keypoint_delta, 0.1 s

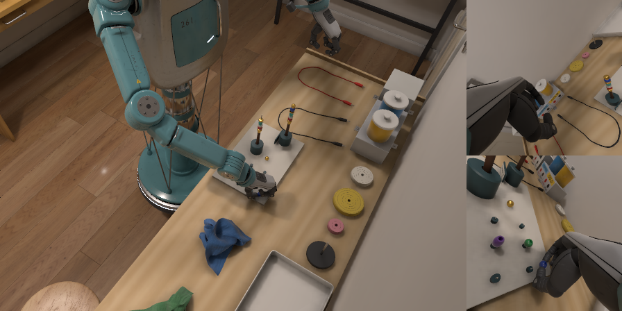R 146 1123 655, 2 99 -10, 99 0 17, 6, tips 18 31 107, 18 59 108, 7 43 74. L 329 829 1029, 0 100 0, -75 0 66, 12, tips 17 -28 107, 18 -66 108, 6 -43 74. Base. Camera 1133, 4 81 59, 100 -5 0

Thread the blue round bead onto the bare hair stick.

R500500500504501501495501499t500503498i501498498m500500498 Lt499500499i500500500m500500500 B500500500
